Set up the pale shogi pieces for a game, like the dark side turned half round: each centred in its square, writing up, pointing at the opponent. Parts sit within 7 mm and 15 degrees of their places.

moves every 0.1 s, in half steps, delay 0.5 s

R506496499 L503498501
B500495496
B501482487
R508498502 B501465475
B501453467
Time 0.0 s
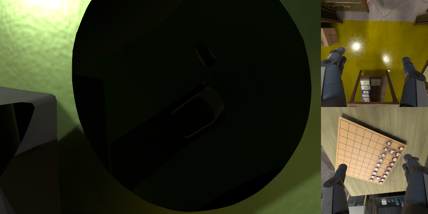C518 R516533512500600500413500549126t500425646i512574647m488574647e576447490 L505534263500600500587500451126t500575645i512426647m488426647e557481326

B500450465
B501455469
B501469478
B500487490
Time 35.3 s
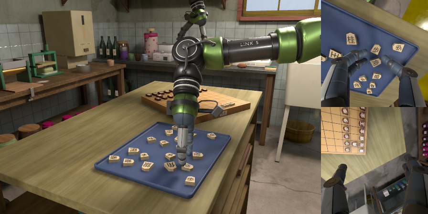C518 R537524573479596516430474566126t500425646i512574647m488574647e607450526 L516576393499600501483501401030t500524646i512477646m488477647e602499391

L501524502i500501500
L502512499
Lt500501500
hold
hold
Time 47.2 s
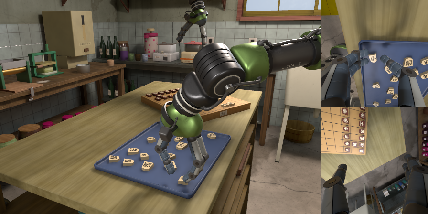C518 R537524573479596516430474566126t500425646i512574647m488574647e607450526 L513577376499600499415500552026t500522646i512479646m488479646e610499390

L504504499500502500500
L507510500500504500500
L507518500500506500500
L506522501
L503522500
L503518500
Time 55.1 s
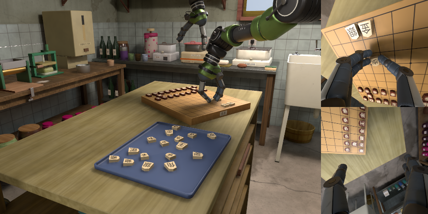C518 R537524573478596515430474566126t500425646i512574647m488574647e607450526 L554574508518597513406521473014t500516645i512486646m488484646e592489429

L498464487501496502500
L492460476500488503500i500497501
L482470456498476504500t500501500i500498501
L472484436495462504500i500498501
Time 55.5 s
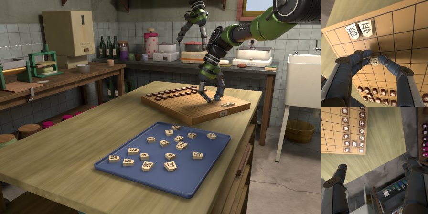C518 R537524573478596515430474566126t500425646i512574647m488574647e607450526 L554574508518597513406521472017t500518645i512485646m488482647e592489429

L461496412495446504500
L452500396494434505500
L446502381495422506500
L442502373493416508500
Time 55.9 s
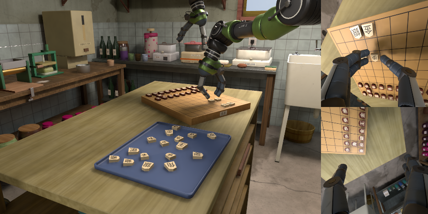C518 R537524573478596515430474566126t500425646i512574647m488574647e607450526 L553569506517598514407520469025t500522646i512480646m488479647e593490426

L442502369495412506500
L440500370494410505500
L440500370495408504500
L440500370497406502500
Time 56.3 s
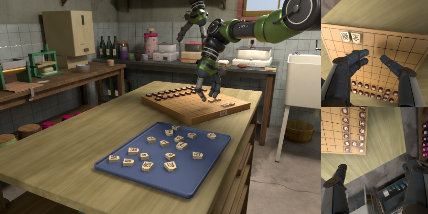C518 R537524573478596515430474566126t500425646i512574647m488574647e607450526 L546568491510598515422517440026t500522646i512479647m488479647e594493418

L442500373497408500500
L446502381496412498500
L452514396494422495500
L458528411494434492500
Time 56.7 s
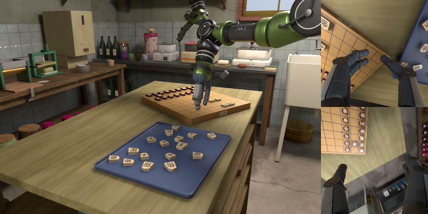C518 R537524573478596515430474566126t500425646i512574647m488574647e607450526 L535568468498599515463513408026t500522646i512479647m488479647e594496409

L468538434493450488500
L477536452492464486500
L487526472492478486500
L494516485492488489500
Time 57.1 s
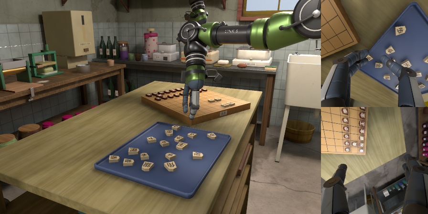C518 R537524573478596515430474566126t500425646i512574647m488574647e607450526 L525569447492599510517511402026t500522646i512479647m488479647e592496404

L498506494
hold
hold
hold
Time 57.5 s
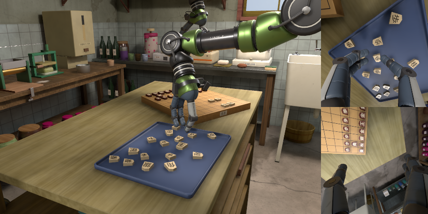C518 R537524573479596516430474566126t500425646i512574647m488574647e607450526 L519574436496600505544506410026t500522646i512479647m488479647e585495404

L502498499
hold
L502498499
L503498500
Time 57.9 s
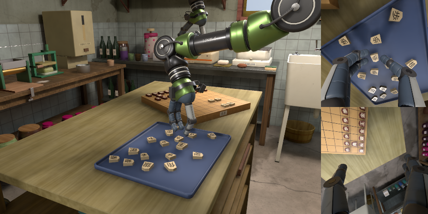C518 R537524573479596516430474566126t500425646i512574647m488574647e607450526 L518576434501600501549501413026t500522646i512479647m488479647e580493407

hold
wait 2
L502512499500502500500
L502526499
L502530499
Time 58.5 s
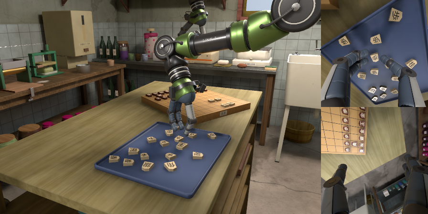C518 R537524573479596516430474566126t500425646i512574647m488574647e607450526 L518576434501600501549501413026t500522646i512479647m488479647e580493407

L502524499500502500500
L502512499
hold
hold
Lt500496500i500504500m500505500
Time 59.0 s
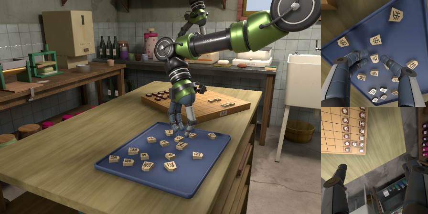C518 R537524573479596516430474566126t500425646i512574647m488574647e607450526 L518578434501600501548500412026t500522646i512479647m488479647e579493407

L502502499t500495500i500505500
L502502499502502499500t500495500i500505500m500505500
Lt500499500i500501500m500501500
Lt500496499i500503499m500504499
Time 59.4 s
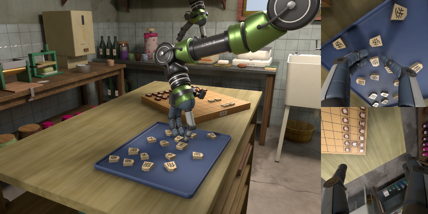C518 R537524573479596516430474566126t500425646i512574647m488574647e607450526 L518581434501600501547500412026t500522645i512479647m488479647e578492408

L502504499500502500500t500495499i500503499
L502502499500504500500
L502500499m500504499
L502490499500500500500t500497499i500502500
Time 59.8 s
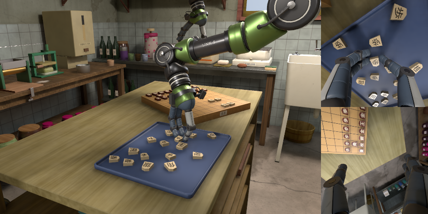C518 R537524573478596516430474566126t500425646i512574647m488574647e607450526 L518581434501600501547500412018t500518646i512484647m488483647e578492408

L503476500501496502500
L504462509505502506500t500497499m500505499
L513452520507516512500t500498499m500504499
L522450543507536512500
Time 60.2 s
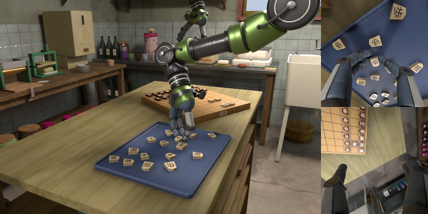C518 R537524573478596516430474566126t500425646i512574647m488574647e607450526 L518581434501600501545500411014t500516645i512486646m488484646e578492408

L534452565506554511500i500499500
L542462593506572508500
L550472613508588507500
L554482629508598504500
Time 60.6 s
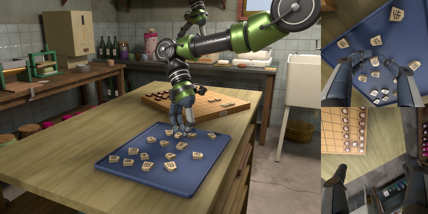C518 R537524573479596515430474566126t500425646i512574647m488574647e607450526 L518578435500600502546501411013t500516645i512488646m488484647e580493407

L559490636508604501500
L560496640509606498500
L560498640509606496500
L558496637509602496500
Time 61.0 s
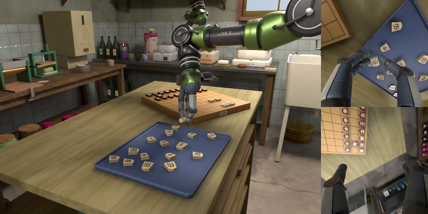C518 R538524573479596516430474566126t500425646i512574647m488574647e607450526 L524570447495600507513508401014t500516645i512487646m488484647e589495405

L554496629508594494500
L547496612508580494500
L541498594508568494500i500501500m500505499
L531506572508550494500t500497499m500505498
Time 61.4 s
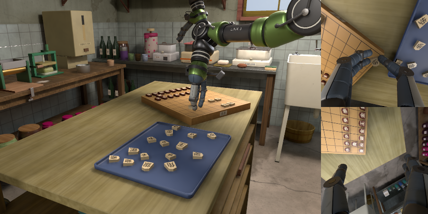C518 R537524573479596516430474566126t500425646i512574647m488574647e607450526 L534568471501599513453512413014t500516645i512487646m488484647e593495410

L521516552506536495500
L514524529503522498500
L508528514t500498500m500504499
L504524505
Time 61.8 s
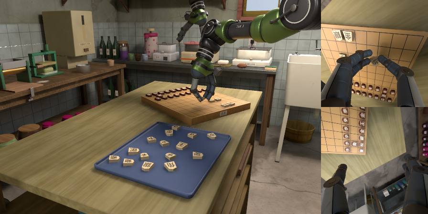C518 R537524573479596515430474566126t500425646i512574647m488574647e607450526 L542568491511598514417517447014t500516645i512487646m488484647e592493419

L501516502
L502508499502500499500
hold
hold
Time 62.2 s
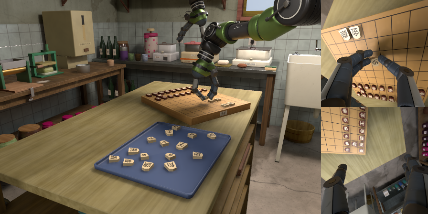C518 R537524573478596515430474566126t500425646i512574647m488574647e607450526 L547571502518598513407521471013t500516645i512488646m488484646e591490425

hold
hold
hold
Lt500498500m500502500
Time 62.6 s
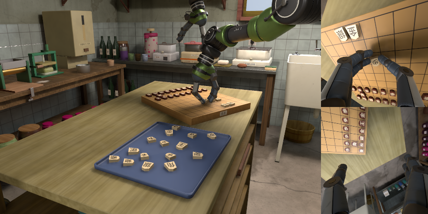C518 R537524573479596515430474566126t500425646i512574647m488574647e607450526 L547574503518598513406521472014t500517645i512488646m488484647e590489427

Lt500500499m500501500
L500500497500498500500t500502500i500498500m500499500
L500498497t500503500i500497500m500497500
L500486497t500504500i500495500m500496499
L500474497t500508500i500492500m500494499
L498464487500496503500t500505500i500492501m500495500
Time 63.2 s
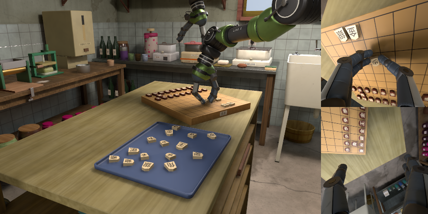C518 R537524573478596515430474566126t500425646i512574647m488574647e607450526 L547574503518597513406521472014t500517646i512488646m488484647e590490426

L494462475500488503500
L487472452498474504500
L478486431497460502500
L472496406495444504500i500499500
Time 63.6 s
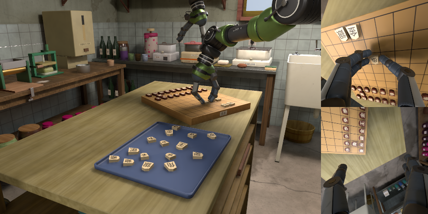C518 R537524573478596515430474566126t500425646i512574647m488574647e607450526 L547573503518597513407521471021t500520645i512484646m488481647e590490426

L465500386494430505500
L458500371492420506500
L455500364492412506500
L454500359494408505500
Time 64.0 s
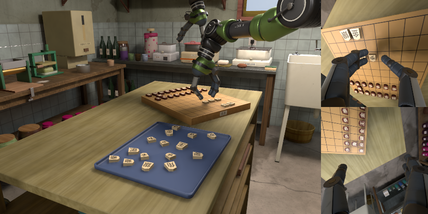C518 R537524573478596515430474566126t500425646i512574647m488574647e607450526 L545568498515598514410520462030t500524645i512478647m488477647e592492422

L456502358495406506500
L456502358495404504500
L457502360497402502500
L456504365497402500500
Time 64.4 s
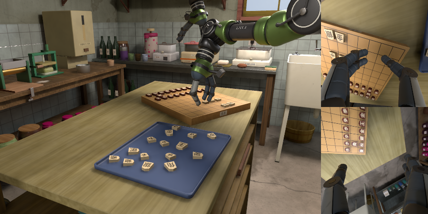C518 R537524573478596515430474566126t500425646i512574647m488574647e607450526 L539568479506599516433516428030t500524645i512477647m488477647e594495412

L458510371496406498500
L462518386496418495500
L468524404495430494500
L476530428494446489500
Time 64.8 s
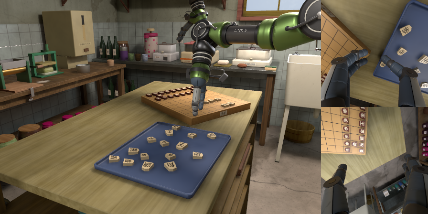C518 R537524573478596515430474566126t500425646i512574647m488574647e607450526 L530568454495599514482512402030t500524645i512477647m488477647e596497403

L482532449492462486500
L489526468492476483500
L494514482494488485500
L500504493496494491500
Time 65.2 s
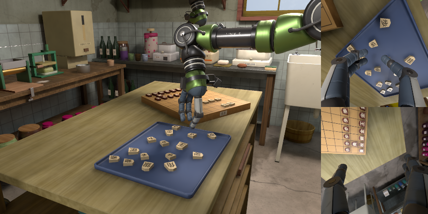C518 R537524573478596515430474566126t500425646i512574647m488574647e607450526 L523570433491599508536511407030t500524645i512477647m488477647e595497399

hold
L503498500
hold
hold
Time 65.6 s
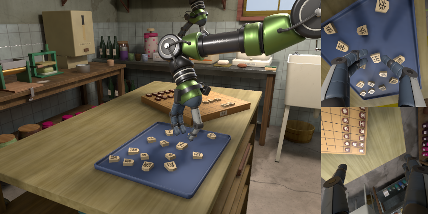C518 R537524573479596516430474566126t500425646i512574647m488574647e607450526 L520575424497600503555504417030t500524645i512477647m488477647e587496400

hold
hold
L499514498500496500500
L499528498500492500500
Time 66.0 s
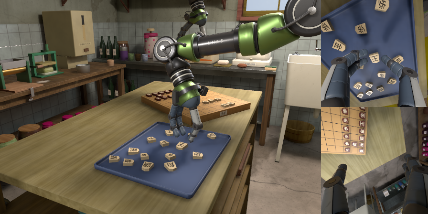C518 R537524573479596516430474566126t500425646i512574647m488574647e607450526 L520576423501600501558500418030t500524645i512477647m488477647e584495401

L499532498500492500500
L500524497
L502512499
L502506499
hold
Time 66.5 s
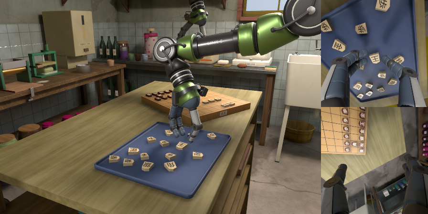C518 R537524573479596516430474566126t500425646i512574647m488574647e607450526 L520577423501600501559500419030t500524645i512477647m488477647e584495401

hold
hold
Lt500496500i500505500m500504500
Lm500505500
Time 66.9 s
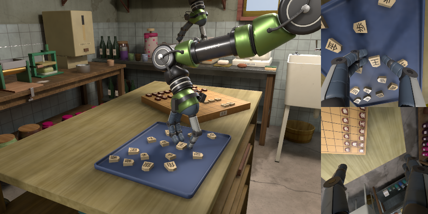C518 R537524573479596516430474566126t500425646i512574647m488574647e607450526 L519581423501600501561500421030t500524645i512477647m488477647e581494402

L502502499502502499500t500495500i500505500
Lt500498500i500501500m500501500
Lt500496499i500503499m500502499
L504504499500502500500t500495499i500504499m500503499
hold
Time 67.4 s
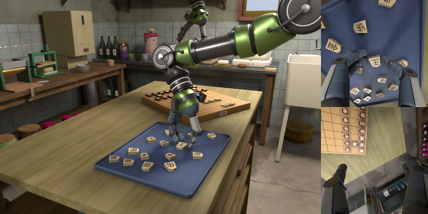C518 R537524573478596515430474566126t500425646i512574647m488574647e607450526 L519581423501600501561500421030t500524645i512478647m488477647e581494402

L504500499t500497499
L503490500t500497499m500504499
L503476500502498503500
L508460507505504514500
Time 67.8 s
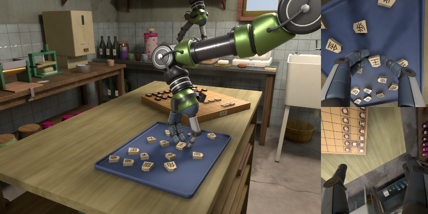C518 R537524573478596516430474566126t500425646i512574647m488574647e607450526 L519581423501600501560500420023t500521645i512482647m488481646e581494402

L516452515509514526500t500499500m500503500
L530450533510530527500
L538452551508546521500
L547460572504564512500t500498500m500504499
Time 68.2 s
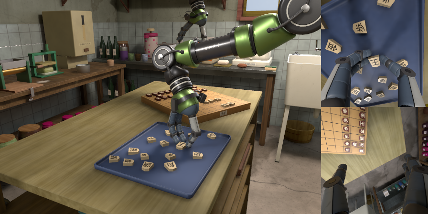C518 R537524573479596516430474566126t500425646i512574647m488574647e607450526 L519581423501600501560500420019t500519645i512485646m488481646e581494402

L554470589500578507500
L561484602500590503500
L564492609500596500500
L566496611500598497500
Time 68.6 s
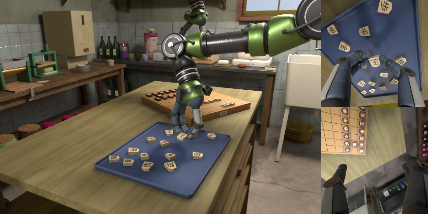C518 R537524573479596516430474566126t500425646i512574647m488574647e607450526 L521574426490599505553510416019t500519645i512485646m488481647e592497398

L567498610501598494500
L568498611502598493500
L567498610504596495500
L564498609505592494500
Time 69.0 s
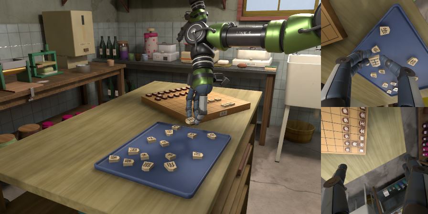C518 R537524573479596516430474566126t500425646i512574647m488574647e607450526 L530568440489599512513513402019t500520645i512485646m488481647e600498396

L561498602505586494500
L554498589507574492500t500496499i500501500m500504499
L545498576508562494500
L535506556506546495500m500505499
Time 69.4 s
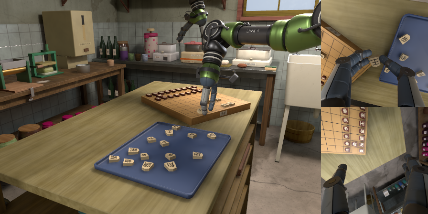C518 R537524573479596516430474566126t500425646i512574647m488574647e607450526 L541568460500599515456513411019t500520645i512485646m488481647e601498399

L526514541505532496500
L517524522503520498500t500498499
L510528513
L504524505
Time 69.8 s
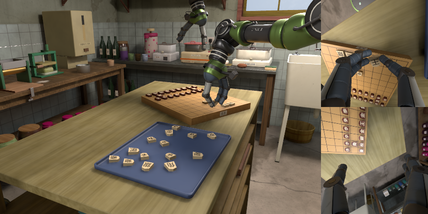C518 R537524573479596515430474566126t500425646i512574647m488574647e607450526 L552568478511598515418518446019t500519645i512486646m488481647e601497404

L501518502
hold
hold
hold
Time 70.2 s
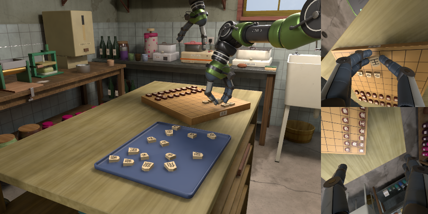C518 R537524573478596515430474566126t500425646i512574647m488574647e607450526 L557570487517598514408521467018t500519645i512486646m488481647e600497408

L500500497500502500500
hold
hold
L502498499500498500500m500503499
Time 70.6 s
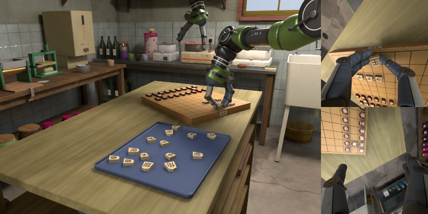C518 R537524573479596515430474566126t500425646i512574647m488574647e607450526 L558574488518597514408521468018t500519645i512486646m488482647e599497409

Lt500499500m500501500
Lt500501500i500499500m500499500
L500496497500498500500t500503500i500497500m500498500
L500488497500500500500t500504500i500496500m500497500
